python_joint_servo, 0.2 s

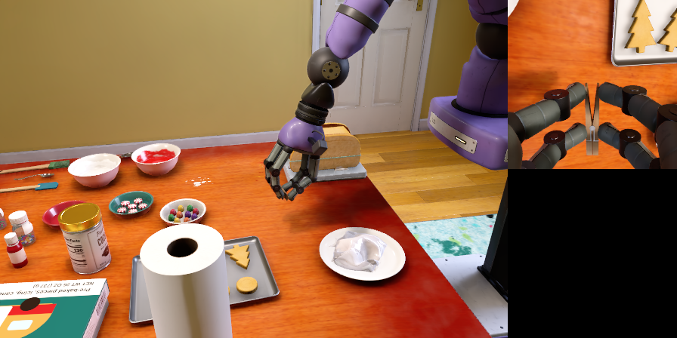R joints -28 42 -12 108 31 11 -18, 595 172 103, 35 8 -93, 92 14 36, 8, tips 19 -12 147, 18 12 147, -18 11 146, -18 -12 147. Torso joints 477. Camera 726 894 527, -9 -88 -46, -99 12 -4
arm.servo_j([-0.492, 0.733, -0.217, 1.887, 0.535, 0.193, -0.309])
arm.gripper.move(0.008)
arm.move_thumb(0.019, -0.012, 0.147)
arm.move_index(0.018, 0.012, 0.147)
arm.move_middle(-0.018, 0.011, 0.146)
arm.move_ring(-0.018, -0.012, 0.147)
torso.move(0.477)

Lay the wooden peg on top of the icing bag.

arm.servo_j([-0.629, 0.702, -0.285, 1.918, 0.564, 0.262, -0.186])
arm.gripper.move(0.000)
arm.move_thumb(0.019, -0.008, 0.146)
arm.move_index(0.018, 0.008, 0.145)
arm.move_middle(-0.018, 0.007, 0.145)
arm.move_ring(-0.018, -0.008, 0.145)
